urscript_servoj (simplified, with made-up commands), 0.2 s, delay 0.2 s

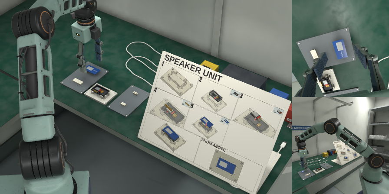R joints -6 47 -27 70 21 68 108, 629 -97 50, -1 0 -100, 77 -64 0, 76. Torso joints 233. Base. Camera -817 -243 1179, 74 -3 -67, -6 -100 -2
servoj([-0.1101, 0.8157, -0.4770, 1.2269, 0.3659, 1.1881, 1.8889])
rq_move(114)
set_torso([0.233])
set_base([0.000, 0.000, 0.0000])

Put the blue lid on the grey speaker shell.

servoj([-0.1090, 0.8216, -0.4742, 1.2283, 0.3700, 1.1753, 1.8876])
set_base([0.000, 0.000, -0.0001])
